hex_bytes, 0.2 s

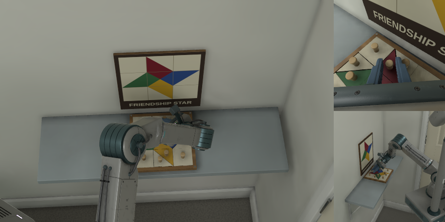R -24 1607 898, -58 61 53, 68 0 74, 24. Camera 1641, 0 86 51, 100 0 0

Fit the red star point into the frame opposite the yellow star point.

8288017E7800800800BBB
